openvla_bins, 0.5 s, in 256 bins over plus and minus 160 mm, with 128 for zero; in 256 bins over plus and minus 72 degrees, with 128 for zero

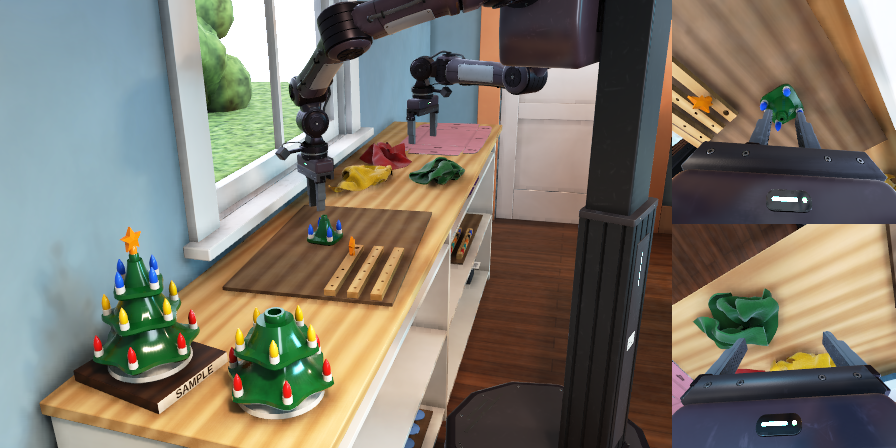R 271 -274 2010, 4 94 35, -64 30 -71, 110. L -47 -51 1606, 4 93 35, -47 -29 83, 33. Base. Camera 626, -4 -94 -35

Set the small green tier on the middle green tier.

128 128 128 128 128 128 255 141 127 132 128 128 128 76 128 128 128
